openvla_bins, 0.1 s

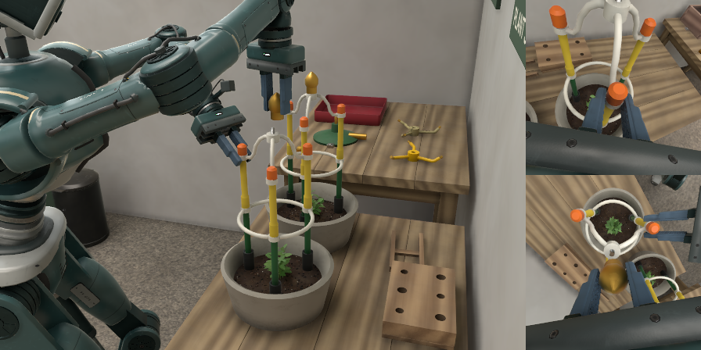R 28 -137 1019, 4 91 42, -75 -25 62, 33. L -45 -38 1106, 56 77 -31, -74 30 -59, 21. Base. Camera 776, -4 -91 -42

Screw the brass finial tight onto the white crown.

125 132 127 128 128 128 0 128 128 128 128 128 128 0 128 128 128
